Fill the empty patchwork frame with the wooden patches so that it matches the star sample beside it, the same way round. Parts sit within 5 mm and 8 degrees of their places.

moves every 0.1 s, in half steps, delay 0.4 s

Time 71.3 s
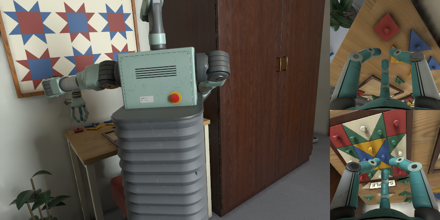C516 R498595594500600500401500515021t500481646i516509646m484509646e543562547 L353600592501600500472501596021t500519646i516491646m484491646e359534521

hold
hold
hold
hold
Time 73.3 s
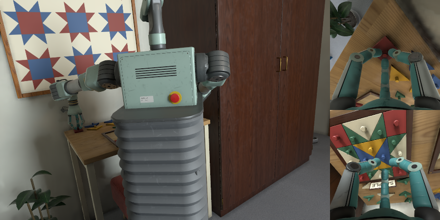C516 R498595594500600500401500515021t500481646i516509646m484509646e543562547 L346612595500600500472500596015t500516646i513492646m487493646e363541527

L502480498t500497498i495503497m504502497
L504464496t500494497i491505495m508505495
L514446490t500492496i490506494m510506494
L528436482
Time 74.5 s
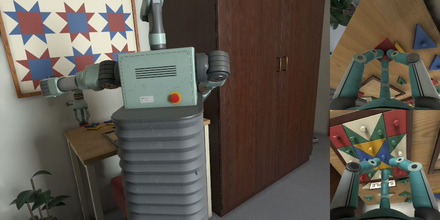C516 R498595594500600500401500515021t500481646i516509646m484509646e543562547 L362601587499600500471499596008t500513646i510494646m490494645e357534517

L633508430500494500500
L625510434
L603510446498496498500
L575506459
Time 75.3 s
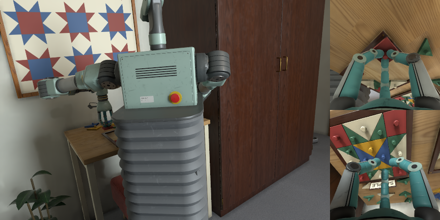C516 R498595594500600500401500515021t500481646i516509646m484509646e543562547 L404603565500600500465500594008t500513646i510494646m490494645e356535514

hold
hold
hold
L500508500t500494497i493505495m507505496
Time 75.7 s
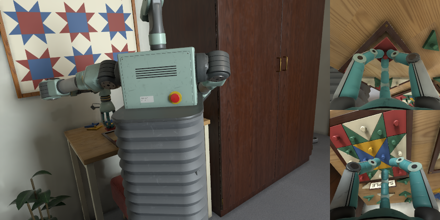C516 R498595594500600500401500515021t500481646i516509646m484509646e543562547 L408603563500600500464500593008t500513646i510494646m490494645e357537515

L498520500500498500500t500495498i494504497m505504497
L498528498
L500528498
L502524498
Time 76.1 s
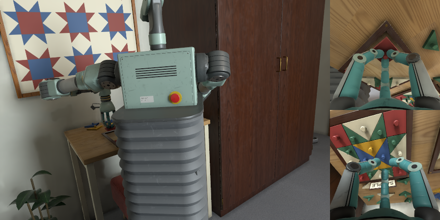C516 R498595594500600500401500515021t500481646i516509646m484509646e543562547 L408603563500600500465500593008t500513646i510494646m490495646e357537515

L502518498
L500512498
L496510498
L496506498
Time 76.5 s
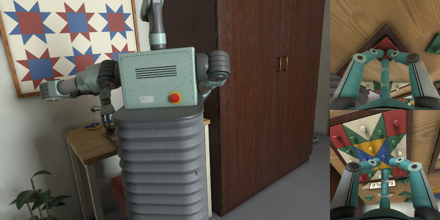C516 R498595594500600500401500515021t500481646i516509646m484509646e543562547 L408609563501600500464500593008t500513646i510495646m490495646e357539515

L496504498
hold
hold
hold
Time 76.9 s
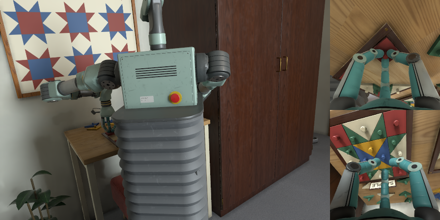C516 R498595594500600500401500515021t500481646i516509646m484509646e543562547 L407611563501600500464500593008t500513646i510495646m490495646e357540515

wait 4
L500498500
hold
hold
L500496498t500496498i495504497m505503498
Lt500499499i498501499m502501499
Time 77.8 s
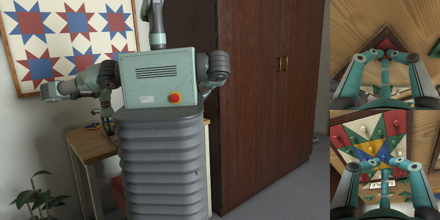C516 R498595594500600500401500515021t500481646i516509646m484509646e543562547 L407612563501600500464500593008t500513646i510494646m490494646e357540515

L500494498t500501500i501500500m499500500
Lt500502500i502499500m498499500
Lt500503500i503499500m497499500
Lt500504500i503498500m497499500
Lt500502500
Lt500502500i503498500m498498500
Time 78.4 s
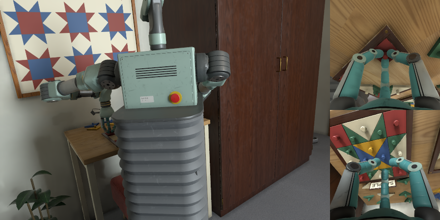C516 R498595594500600500401500515021t500481646i516509646m484509646e543562547 L407611563501600500464500593011t500514646i511493646m488493646e357540515

L502498498i503499500m498498500
Lt500501501
hold
hold
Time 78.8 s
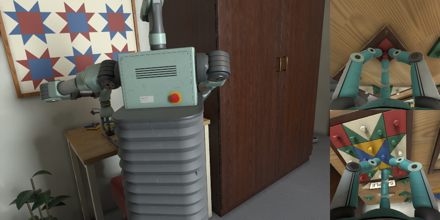C516 R498595594500600500401500515021t500481646i516509646m484509646e543562547 L406611563501600500464500593017t500517646i514492646m485492646e357540515

L502480500
L504464506
L511446536
L523444572
L534454615
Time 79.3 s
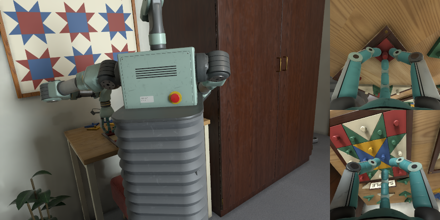C516 R498595594500600500401500515021t500481646i516509646m484509646e543562547 L407611563501600500464500593021t500519647i516491646m484491646e357540515

L542468643
L546482659500500502500
L548490663
L548496665
